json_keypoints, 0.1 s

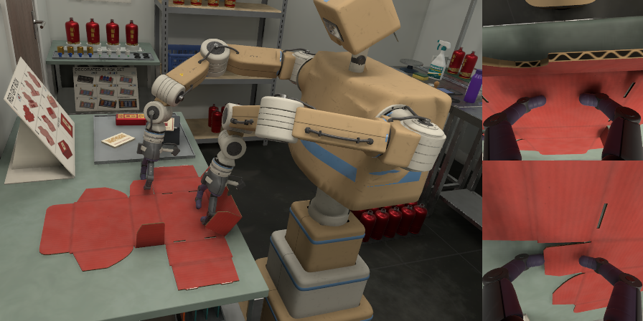R 549 -184 5, 20 18 -96, -3 98 18, 48, tips 0 -34 130, 0 31 131. L 413 -12 3, 32 0 -95, 0 100 0, 47, tips 0 32 130, 0 -32 131. Base. Camera 640 884 685, -31 -83 -47, -95 30 10
{"right": {"points": [524.8, -205.6, 120.6, 550.5, -217.5, -0.9, 548.2, -150.2, 11.3], "thumb": [0.0, -33.6, 129.9], "index": [0.0, 31.5, 130.7]}, "left": {"points": [374.7, -11.9, 117.0, 412.8, 21.4, 3.1, 412.5, -45.9, 3.2], "thumb": [0.0, 32.1, 130.3], "index": [0.0, -31.8, 130.5]}, "base": [0.0, 0.0, 0.000]}

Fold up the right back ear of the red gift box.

{"right": {"points": [525.3, -203.7, 123.9, 551.0, -214.4, 2.5, 548.5, -148.4, 14.7], "thumb": [0.0, -32.3, 130.1], "index": [0.0, 31.2, 130.0]}, "left": {"points": [374.5, -11.9, 105.7, 412.0, 23.2, -8.4, 411.6, -47.7, -8.3], "thumb": [0.0, 33.0, 134.3], "index": [0.0, -33.6, 134.3]}, "base": [0.2, 0.2, 0.000]}
